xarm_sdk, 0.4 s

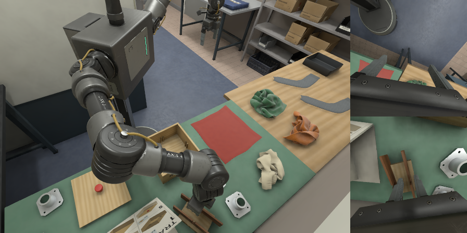R 564 -458 926, 0 1 -100, 29 96 1, 28. L 400 381 1153, 0 0 -100, 46 89 0, 110. Base. Camera 510 -648 1639, -18 62 -77, 95 31 4
right.set_servo_cartesian([564.4, -458.2, 926.1, 179.6, -0.1, 162.9])
right.set_gripper_position(218)
left.set_servo_cartesian([400.1, 380.6, 1152.8, 179.7, 0.1, 152.8])
left.set_gripper_position(850)
base.move(0.0, 0.0, 0.0)

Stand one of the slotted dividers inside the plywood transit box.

right.set_servo_cartesian([562.9, -457.1, 892.1, 179.6, -0.1, 162.9])
left.set_servo_cartesian([400.3, 380.4, 1152.8, 179.7, 0.1, 152.8])
base.move(0.2, 0.0, 0.0)
